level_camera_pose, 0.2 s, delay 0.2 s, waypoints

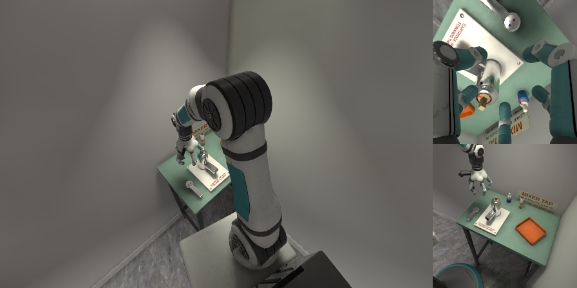R -140 653 508, 0 100 0, -51 0 86, 79, tips 0 -48 147, 46 -15 147, 28 39 146, -28 38 146, -45 -15 147. Base. Head -26 47. Camera 887, 0 73 68, 100 0 0
R465663377500600500449500586079t500500500i500500500m500500500r500500500l500500500 B500500500 E500500

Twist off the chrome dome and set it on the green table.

R477664396500600500486500599080m500501500l499500500 E503499
